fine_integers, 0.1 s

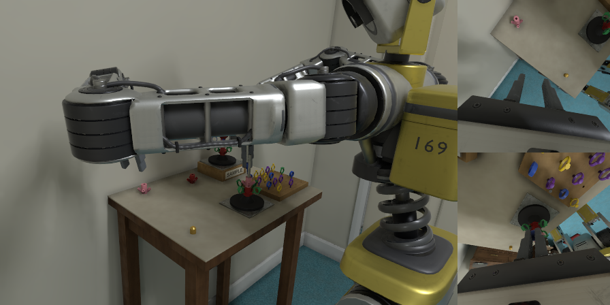R 430 -53 111, -32 27 -91, -66 -76 0, 7. L 485 297 173, 16 -31 -94, -88 -47 0, 36. Base. Camera -187 648 454, 67 -67 -31, -70 -72 5
43038,-5306,11099,-27446,10253,6045,685,48488,29742,17294,25069,-15070,4506,3610,0,0,0

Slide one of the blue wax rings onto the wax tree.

42522,-4827,10498,-27399,10296,6067,679,48473,29727,17275,25076,-15077,4503,3611,0,1,-2
